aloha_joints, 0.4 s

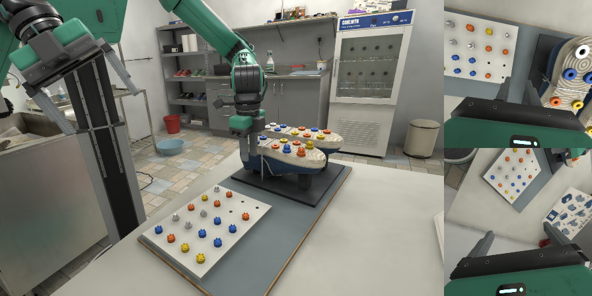R joints 24 5 -36 116 24 -102 60, 517 12 365, 31 36 -88, 15 90 42, 110. L joints 5 48 -29 108 44 -86 54, 429 359 156, 0 0 -100, -36 93 0, 32. Torso joints 901. Base. Camera 952 9 439, -82 42 -38, 48 88 -7
[0.080, 0.844, -0.509, 1.877, 0.761, -1.495, 0.939, 0.29, 0.417, 0.091, -0.620, 2.026, 0.427, -1.787, 1.053, 1.00, 0.901, 0.000, 0.000, 0.000]

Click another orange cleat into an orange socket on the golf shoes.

[0.055, 0.707, -0.607, 1.769, 0.608, -1.404, 0.970, 0.29, 0.417, 0.091, -0.620, 2.025, 0.426, -1.787, 1.053, 1.00, 0.901, 0.000, 0.000, 0.000]
